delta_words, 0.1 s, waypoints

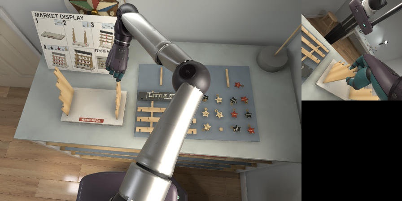R -157 747 423, -31 95 -6, -8 -9 -99, 15, tips 15 25 124, 15 65 125, 7 45 62, -10 42 56, -22 41 51. Base. Camera 988, -3 92 38, 100 4 0

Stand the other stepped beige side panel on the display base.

R left 7 away 1 tipaway 0 close 14t501511498i501489497m500499501r500499501l500500501 B500500500
